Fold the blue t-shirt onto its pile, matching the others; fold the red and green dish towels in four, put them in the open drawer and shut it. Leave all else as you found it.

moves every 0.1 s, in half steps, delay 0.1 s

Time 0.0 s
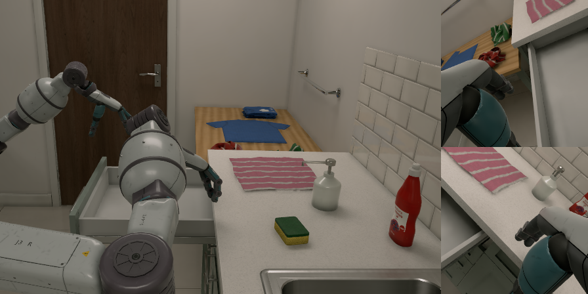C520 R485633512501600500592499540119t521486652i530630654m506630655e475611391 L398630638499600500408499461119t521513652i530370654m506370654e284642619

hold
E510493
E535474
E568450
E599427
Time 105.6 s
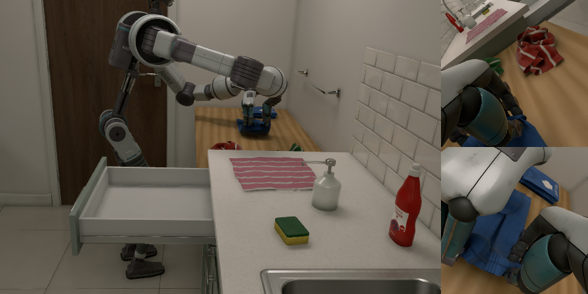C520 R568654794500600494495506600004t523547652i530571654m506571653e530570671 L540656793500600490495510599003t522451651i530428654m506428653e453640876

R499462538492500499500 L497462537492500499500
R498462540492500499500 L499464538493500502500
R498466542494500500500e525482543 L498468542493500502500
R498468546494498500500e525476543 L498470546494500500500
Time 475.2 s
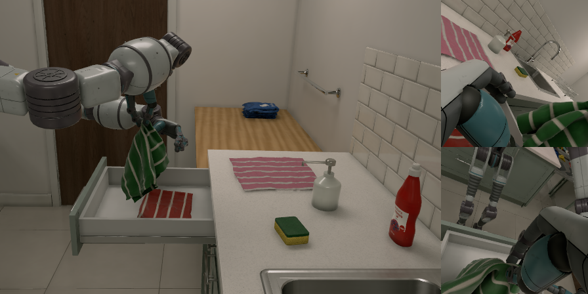C520 R442597574509600498403509524000t522549651i529569654m506569653e410559480 L452628604482526405402500518102t522503653i530382655m506381654e327616689

L498492474t500501499i500499500m499500500
hold
hold
hold
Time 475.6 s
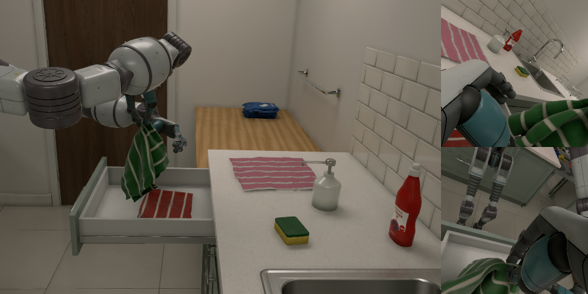C520 R442597574509600498403509524000t522549651i529569654m506569653e410559480 L452627598485529406401500516099t522501653i530383655m506382654e327614690

hold
hold
hold
hold
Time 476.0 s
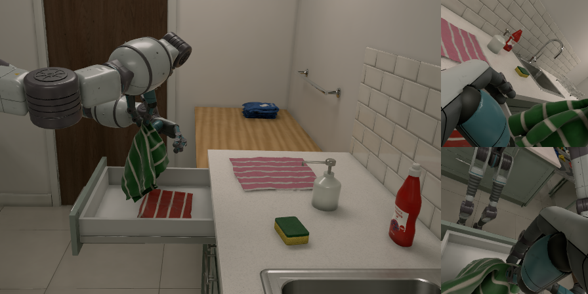C520 R442597574509600498403509524000t522549651i529569654m506569653e410559480 L452627599485529405401500516100t522502653i530382655m505382654e327614690

hold
hold
hold
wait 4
L499502492500504500500t500502500i500498500m501498500
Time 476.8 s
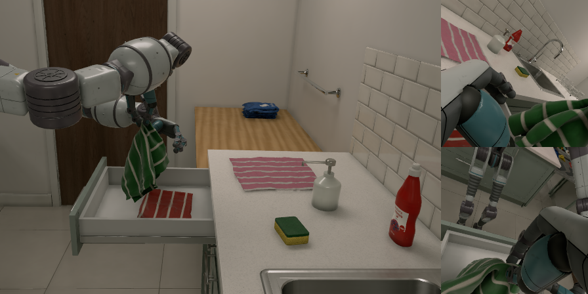C520 R442597574509600498403509524000t522549651i529569654m506569653e410559480 L452627599485529405401500516100t522502653i530382655m505382654e327614690

L501504484500508500500t500505500i500494500m501495500
L503504480500510500500t500506500i500494500m500494500
L505504480500510500500m500496500
L503504480502508500500
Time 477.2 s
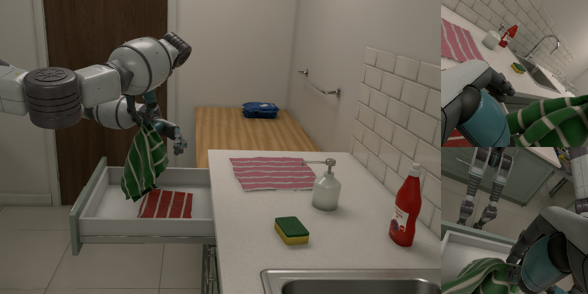C520 R442597574509600498403509524000t522549651i529569654m506569653e410559480 L452628596479529406402500521111t521507653i530376655m506376654e329615688

L501504480502508500500
L499506478500510500500
L494510474500510500500
L494510474500510500500
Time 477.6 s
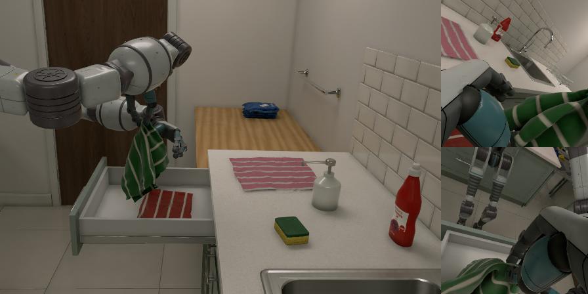C520 R442597574509600498403509524000t522549651i529569654m506569653e410559480 L452629591473529408404500528112t521508653i530376655m506376654e333616684

L494508474500510500500e515498487
L494508474500508500500
L494506476500508500500
L497504484500506500500
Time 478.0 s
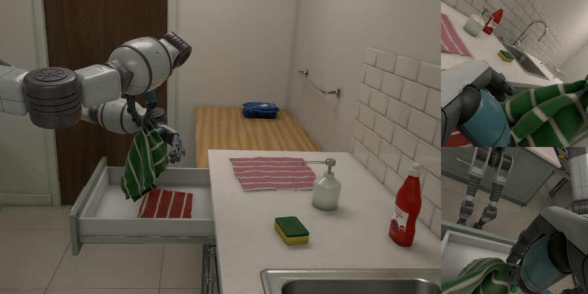C520 R442597574509600498403509524000t522549651i529569654m506569653e410559480 L450631586467529410406500534112t521508653i530376655m506376654e336616681

hold
hold
hold
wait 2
Lt500496500i500503500m500504500
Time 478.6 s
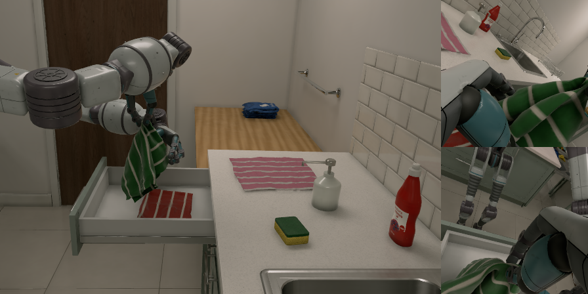C520 R442597574509600498403509524000t522549651i529569654m506569653e410559480 L450631584465529411407500536112t521508653i530376655m506376654e338616680

Lt500496501i500502500m500501500
Lt500492502i500504501m500503501
Lt500499500i500501500m500502500
Lt500497500i500504500m500505500
Lt500499499
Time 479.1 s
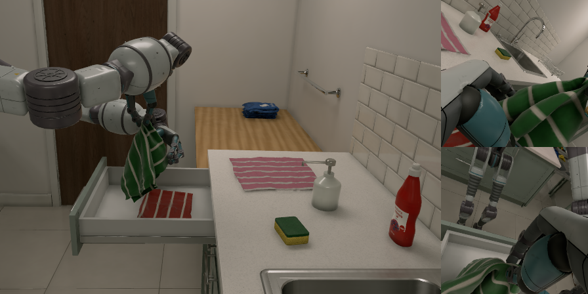C520 R442597574509600498403509524000t522549651i529569654m506569653e410559480 L450631584465529411407500536103t522502654i530380655m506379655e338616680

Lt500498499i500503499m500503500
Lt500498500i500501500
Lt500493501i500504501m500504500
Lt499500500i500501500m500501500
Lt500497500i500503500m500503500
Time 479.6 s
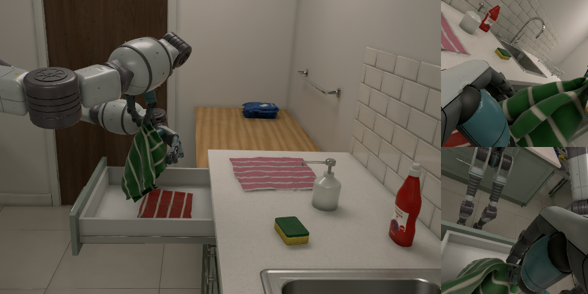C520 R442597574509600498403509524000t522549651i529569654m506569653e410559480 L450631584465529411407500536095t522499654i530384655m506384654e338616680

Li500502499m500503500
Lt500499500i500499500m500501500
Lt500495500i500502500m500503500
Lt500499500i500503500m500503500
Lt500497500m500505500
Lt500498500i500504500
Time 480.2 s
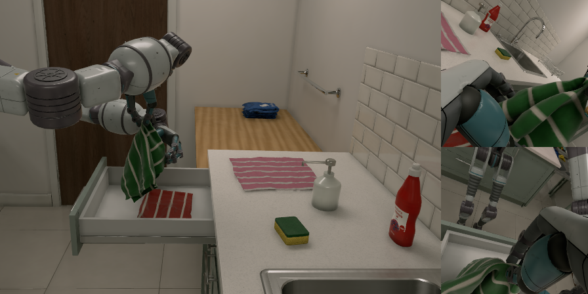C520 R442597574509600498403509524000t522549651i529569654m506569653e410559480 L450631584465529411407500536086t522494654i530388655m506388654e338616680

Lt500497500i500501500m500501500
Lt500501500i500501500m500501500
Lt499500500i500501500
Lt500496500i500504500m500502500
Lt500498500i500503500m500503500
Lt500497500i500504500m500504500
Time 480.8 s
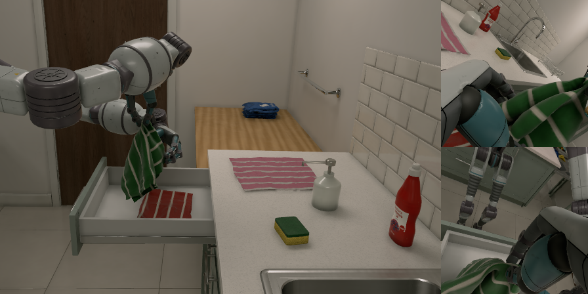C520 R442597574509600498403509524000t522549651i529569654m506569653e410559480 L450631584465529411407500536078t521491654i530393655m506393654e338616680

Lt500499500i500501500m500501500
Lt500494500i500504500m500502500
Lt500489500i500507500m500503500
Lt500489499i500508499m500504499
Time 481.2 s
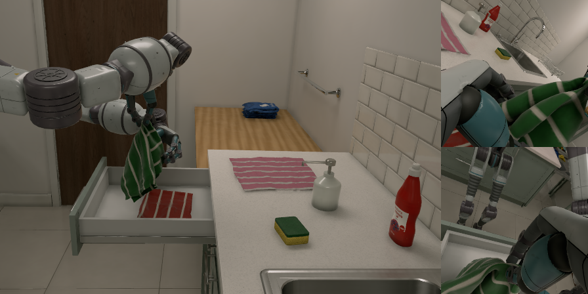C520 R442597574509600498403509524000t522549651i529569654m506569653e410559480 L450631584465529411407500536071t522487654i530396655m506395655e338616680

Lt500490499i500508499m500506499
Lt500491499i500508500m500507500
Lt500492499i500507500m500507500
Lt500493499i500506500m500507500
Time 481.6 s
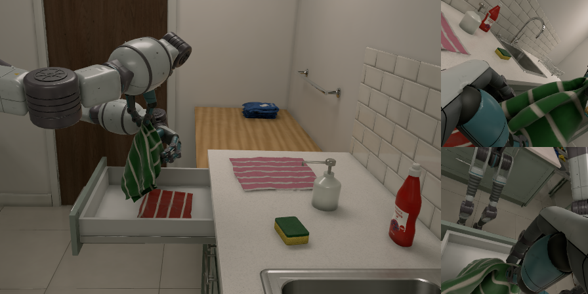C520 R442597574509600498403509524000t522549651i529569654m506569653e410559480 L450631584465529411407500536050t522475653i530407654m506403654e338616680

Lt500493499i500506499m500507499
Lt500494499i500506499m500506499
Lt500495500i500505500m500505500
Lt500496500i500504500m500504500
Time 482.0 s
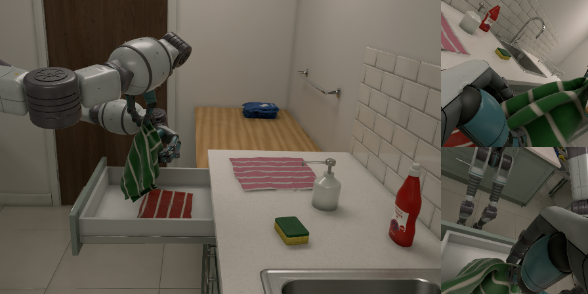C520 R442597574509600498403509524000t522549651i529569654m506569653e410559480 L450631584465529411407500536034t522467651i530414653m506411653e338616680

Lt500496500i500504500m500504500
Lt500495500i500505500m500504500
Lt500495499m500504500
Lt500496499i500504499m500504500
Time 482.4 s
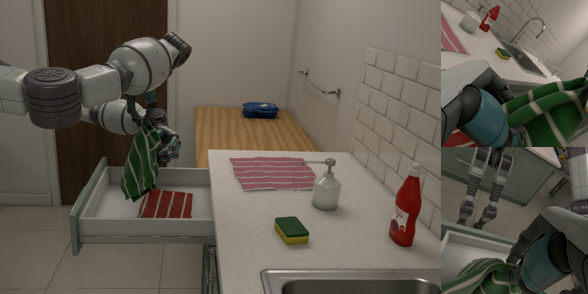C520 R442597574509600498403509524000t522549651i529569654m506569653e410559480 L450631584465529411407500536024t522462652i530420654m506416653e338616680

Lt500496499i500504499m500504500
Lm500503500
Lt500497500i500503500m500503500
hold
Lt500498500i500502500m500502500
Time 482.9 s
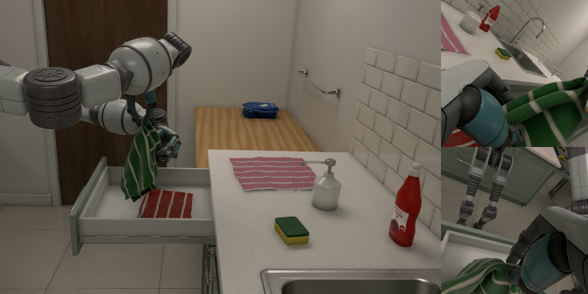C520 R442597574509600498403509524000t522549651i529569654m506569653e410559480 L450631584465529411407500536014t522457651i530425653m506421653e338616680

Lt500497500i500503500m500503500
hold
Lt500497500i500503500m500503500
Lt500497500i500503500m500503500
hold
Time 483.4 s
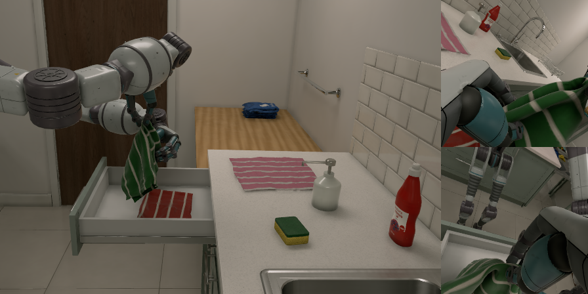C520 R442597574509600498403509524000t522549651i529569654m506569653e410559480 L450631584465529411407500536007t522453651i530428653m506424653e338616680

Lt500497499i500503499m500503499
Lt500497499i500503499
hold
hold
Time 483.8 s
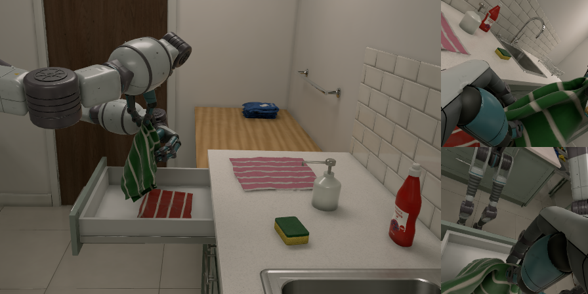C520 R442597574509600498403509524000t522549651i529569654m506569653e410559480 L450631584465529411407500536003t522451651i530430653m506427653e338616680

hold
hold
hold
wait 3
R500500500502508502500e499496490 L506494504508506495500
